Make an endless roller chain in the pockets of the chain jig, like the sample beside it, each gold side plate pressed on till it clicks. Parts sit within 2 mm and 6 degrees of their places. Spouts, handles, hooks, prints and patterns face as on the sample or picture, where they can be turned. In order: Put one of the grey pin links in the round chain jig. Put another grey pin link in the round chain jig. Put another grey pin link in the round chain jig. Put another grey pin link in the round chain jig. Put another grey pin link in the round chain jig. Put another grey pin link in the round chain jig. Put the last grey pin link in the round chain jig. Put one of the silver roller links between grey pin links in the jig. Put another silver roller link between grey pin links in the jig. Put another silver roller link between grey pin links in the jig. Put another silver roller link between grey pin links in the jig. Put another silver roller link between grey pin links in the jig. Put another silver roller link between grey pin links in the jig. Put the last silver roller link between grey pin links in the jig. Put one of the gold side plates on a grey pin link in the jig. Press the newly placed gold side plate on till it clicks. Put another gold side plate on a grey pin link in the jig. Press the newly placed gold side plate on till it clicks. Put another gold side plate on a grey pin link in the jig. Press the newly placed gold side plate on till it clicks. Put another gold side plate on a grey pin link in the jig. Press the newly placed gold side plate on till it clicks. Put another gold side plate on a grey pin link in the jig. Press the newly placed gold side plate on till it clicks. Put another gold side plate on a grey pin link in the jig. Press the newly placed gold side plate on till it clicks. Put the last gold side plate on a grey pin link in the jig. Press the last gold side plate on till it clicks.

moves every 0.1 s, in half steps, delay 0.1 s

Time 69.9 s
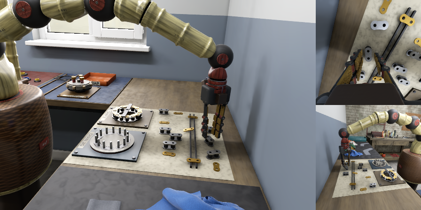C522 R553605446500600500406500467034e454497451

R496498498
R497506501
R497518501
R497520501
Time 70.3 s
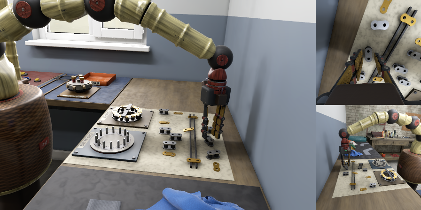C522 R553607447500600500406500467034e454498451

R496512498
R496504498
hold
hold
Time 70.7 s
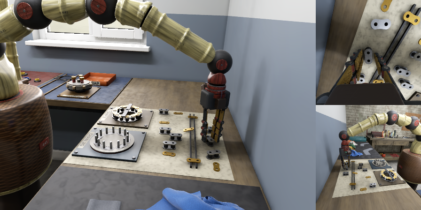C522 R553610447500600500406500467034e455500451

R496496498500500500466
hold
hold
hold
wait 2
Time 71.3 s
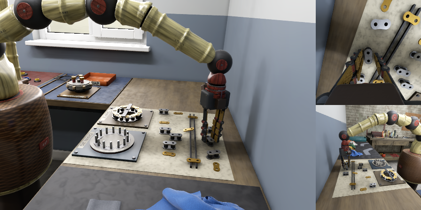C522 R553610447500600500406500467030e455500451

hold
hold
hold
hold
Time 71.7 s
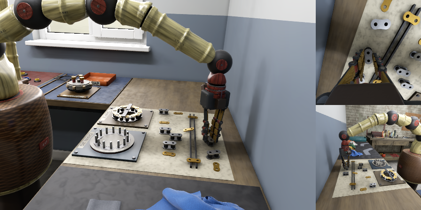C522 R553610447500600500406500467023e455500451

hold
hold
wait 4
R495488497
R490478498501498498500
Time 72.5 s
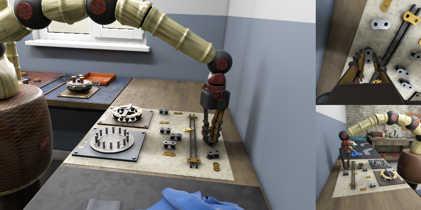C522 R553610447500600500406500467022e455500451

R476454495501492498500
R456436490500486500500
R425430485500482500500
R397442480499480502500
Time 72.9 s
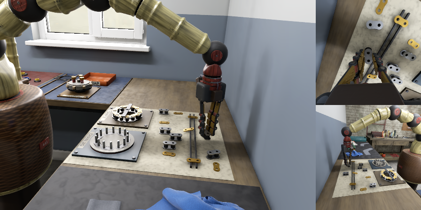C522 R547601445501600500408501461022e451490451

R379462476499478502500
R369480473501478503500
R364494474501478503500
R364498474499476502500
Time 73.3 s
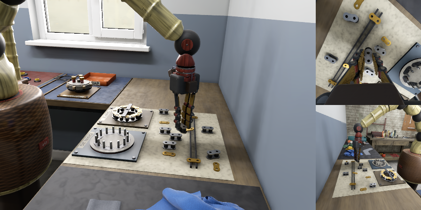C522 R521595441501600500415501447022e436468449

R362498473498476504500
R362498473500476504500
R364496474501478503500
R364498474499476502500
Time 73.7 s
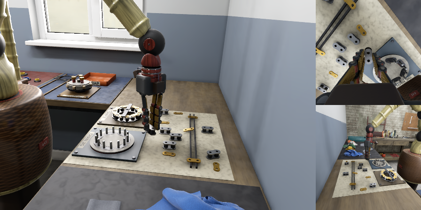C522 R493595436501600500426501433022e419454447

R365498472499476502500
R367498473498476504500
R383500476500478504500
R403504481499478502500
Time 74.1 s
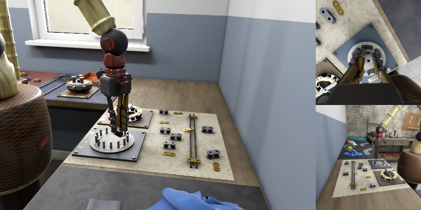C522 R466595431501600500438500421022e403445446

R437510488499484502500
R466512493499490502500
R488510497
R496506498
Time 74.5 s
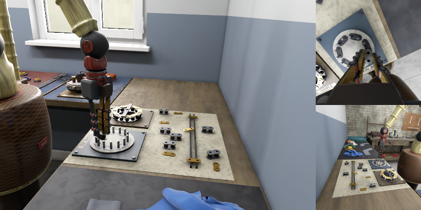C522 R455597428500600500446500416022e396443445

hold
hold
hold
R498498499
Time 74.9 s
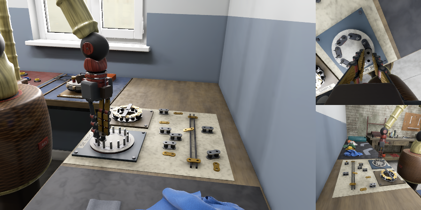C522 R454598428500600500446500416022e397443444

R498502499
R498506499
R498510499
R498514499
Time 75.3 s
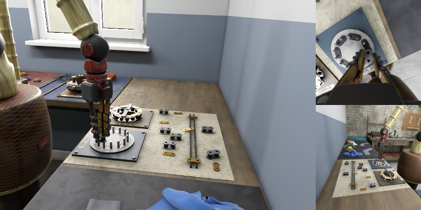C522 R455599428500600500446500416022e397444444

R496518498
R498520499
R498520499
R498516499
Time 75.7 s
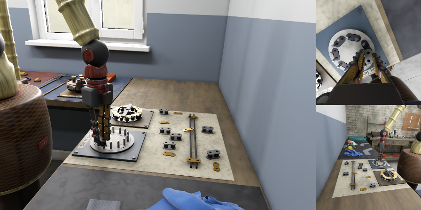C522 R455604428500600500446500416022e400446443

R498510499
hold
hold
hold
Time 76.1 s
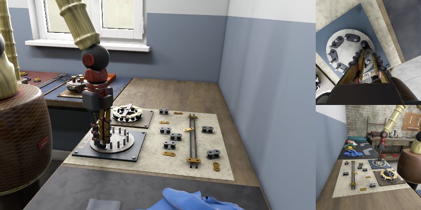C522 R455606428500600500446500416022e402447443

R498498499500500500510
R498498499500500500509
hold
hold
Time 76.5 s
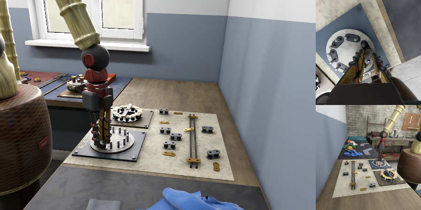C522 R455606428500600500446500416023e402447443

hold
hold
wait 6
R498492499
R498484499
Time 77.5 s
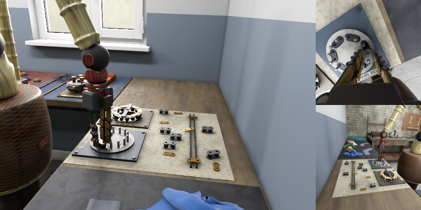C522 R455606428500600500446500416031e402447443

R500470500
R504458500500498500503
R519462502500492500500
R537474506500486500500
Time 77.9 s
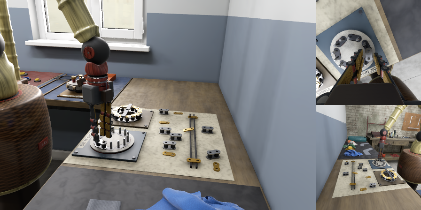C522 R456600428500600500447500415031e399445444

R571488509500480500500
R598494513500476500500
R615498514500476500500
R623498516501476498500
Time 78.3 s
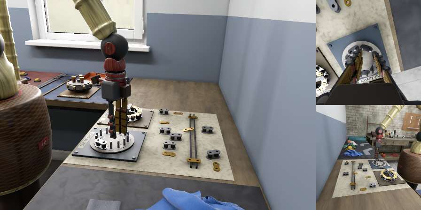C522 R472598431499600499461499408034e405447445

R623500516501476498500
R622502518501476498500
R618512518501474498500
R608522515501476498500
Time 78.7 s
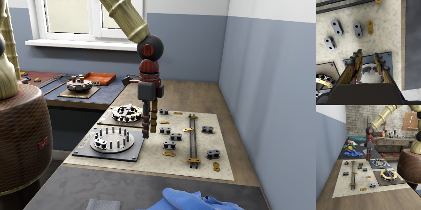C522 R498599434499600500477499403034e421456446

R582526510501478498500
R555524506500482496500
R526516501500488496500
R507506499
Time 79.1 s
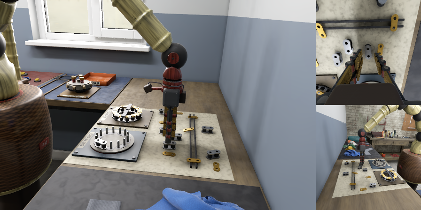C522 R514605437499600500492500400034e433468447

hold
R496498498
hold
hold
R499508497
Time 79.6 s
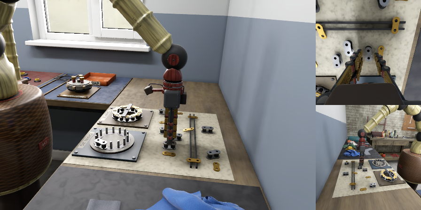C522 R514606437500600500493500400034e434469447

R499518497
R496522498
R498514499
hold
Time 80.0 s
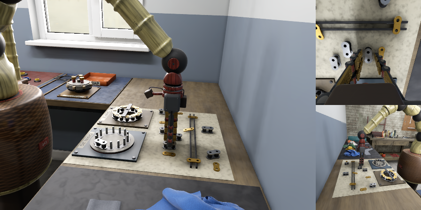C522 R515609436500600500493500400034e435471446

hold
R496496498500500500465
hold
hold
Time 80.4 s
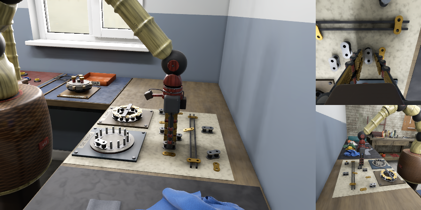C522 R514610437500600500493500400034e435471446

hold
hold
hold
hold
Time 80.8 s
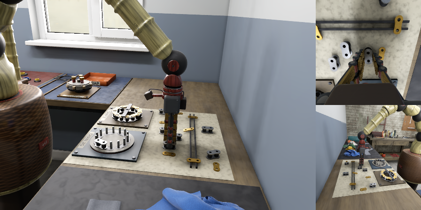C522 R514610436500600500493500400023e436471446

hold
hold
hold
R498488499
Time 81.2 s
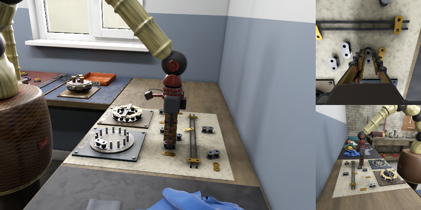C522 R514610436500600500493500400022e435471446

R496478498500504500500
R490452498501522498500
R482432496500542500500
R470420493502558501500
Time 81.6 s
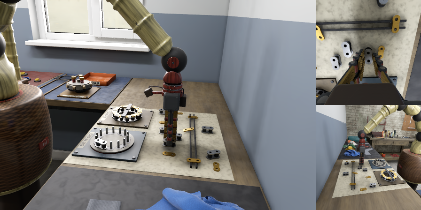C522 R514606436500600500487500401022e433468447

R460426490502568501500
R454448489502572501500
R451472490500572500500
R450492490499572502500
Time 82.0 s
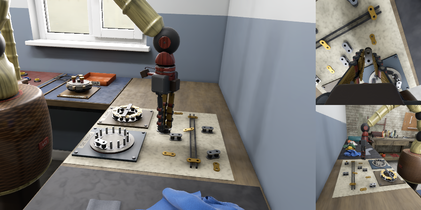C522 R507592435501600500444501417022e424458446

R450496490499572502500
R451496488502572501500
R451496488502572501500
R448496489502572501500
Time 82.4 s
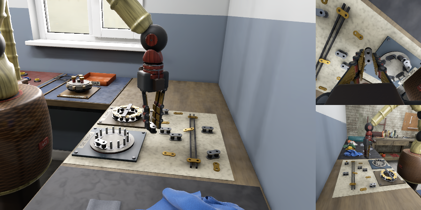C522 R497591433500600500410500456022e418453446

R450496490500570500500
R451496490500570500500
R450498490499572502500
R450498490499572502500
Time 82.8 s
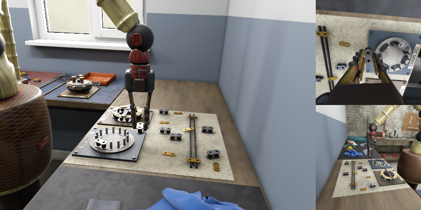C522 R487591431500600500400500505022e412449445

R450496490500572500500
R450498490500572500500
R450502490500572500500
R451510490502572501500
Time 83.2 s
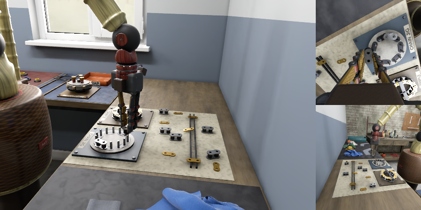C522 R477592429500600500416500555022e406446445

R458520491502570501500
R468524494499564502500
R476524495499552502500
R486516496500532500500
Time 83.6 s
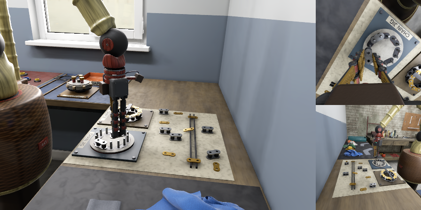C522 R468596427500600500452500588022e403446444

R495506497500514500500
R498500499
Re514494498
Re514492498
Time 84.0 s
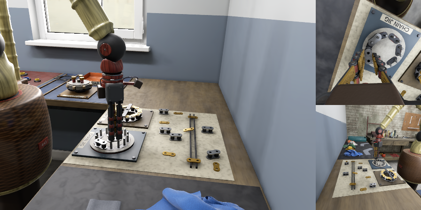C522 R467598427499600500466500594022e404447443

hold
hold
R496500500500502500500
R497502501
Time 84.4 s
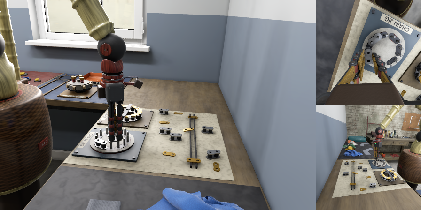C522 R467598427499600500466500594022e405446443

R497506501
R498510499
R498514499
R498518499
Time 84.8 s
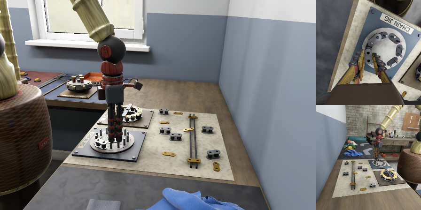C522 R467600427499600500467500594022e406447443

R498520499
R498520499
R498514499501500498500
R498508499
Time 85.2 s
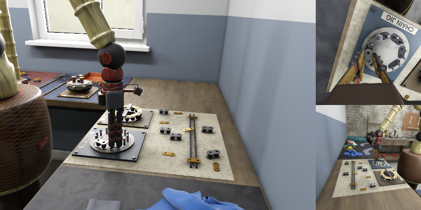C522 R467605427499600500467500594022e409450442

hold
hold
hold
R498498499500500500510
R498498499500500500509
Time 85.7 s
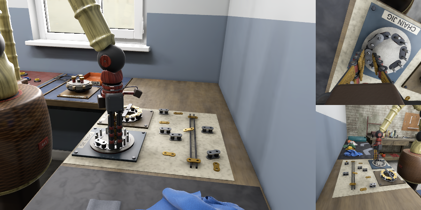C522 R467606427500600500467500594022e410450442

hold
hold
hold
hold
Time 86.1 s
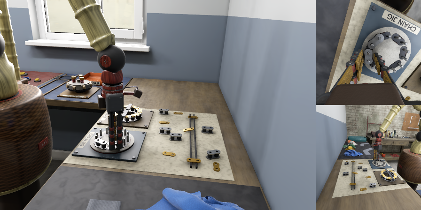C522 R467606427500600500467500594031e410450442

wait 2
R497492501
R497484501
R500468500
R500458500500494500500
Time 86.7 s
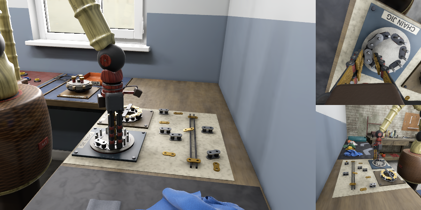C522 R467605427500600500467500594031e409450442

R506460505500478500500
R512474512500460500503
R524486520500442500500
R533494529500432500500
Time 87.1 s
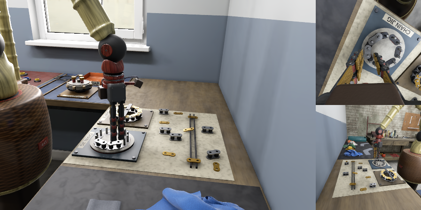C522 R468598428500600500453500588031e406446444

R541498535500428500500
R543498536500430500500
R543496536500430500500
R540496537501428498500
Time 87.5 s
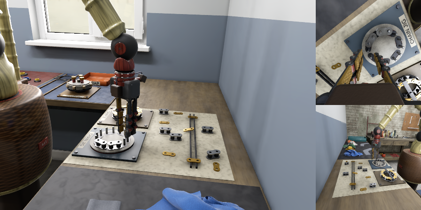C522 R476598435499600500417500555034e410448447

R542496538501428498500
R543496536501428498500
R543498536500430500500
R543498536500430500500
